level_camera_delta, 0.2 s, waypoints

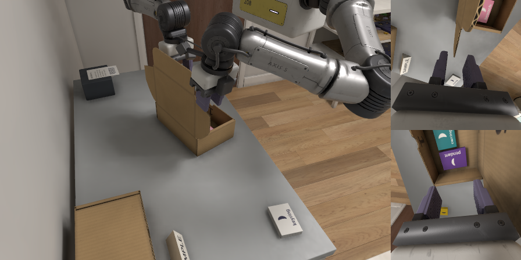R -50 452 793, 5 100 -6, -80 0 -60, 59. L 36 398 563, -11 98 14, 80 0 60, 30. Base. Camera 633, 0 66 75, 100 -1 0

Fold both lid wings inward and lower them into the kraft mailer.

R459459531495500496497 L500500500 B500500500
